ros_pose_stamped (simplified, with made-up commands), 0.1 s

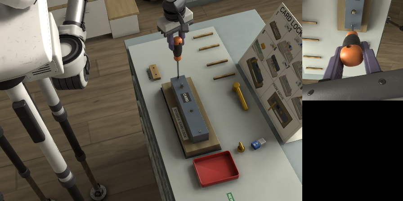R 609 41 1123, 0 1 -100, -95 -31 0, 31. Base. Camera 374 -911 2013, 8 64 -77, 97 -24 -10
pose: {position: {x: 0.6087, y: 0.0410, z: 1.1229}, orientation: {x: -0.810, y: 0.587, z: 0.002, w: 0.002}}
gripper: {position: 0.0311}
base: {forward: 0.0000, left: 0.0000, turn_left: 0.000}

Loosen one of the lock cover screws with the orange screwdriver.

pose: {position: {x: 0.6087, y: 0.0418, z: 1.1234}, orientation: {x: -0.804, y: 0.594, z: 0.003, w: 0.002}}
gripper: {position: 0.0230}
base: {forward: -0.0001, left: 0.0000, turn_left: 0.000}
